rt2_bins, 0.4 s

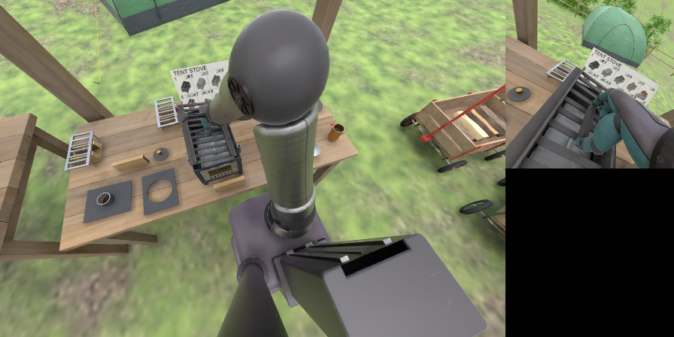R 508 172 241, 9 22 -97, 100 0 9, 40, tips 16 9 125, 16 83 126, 6 45 62, -10 43 56, -22 42 51. Base. Camera 1 135 802, 41 -14 -90, -32 -95 0

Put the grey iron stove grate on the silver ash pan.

0 125 122 109 115 133 128 189 128 128 128 128 128 128 128 128 128 128 128 128 128 128 128 128 128 128
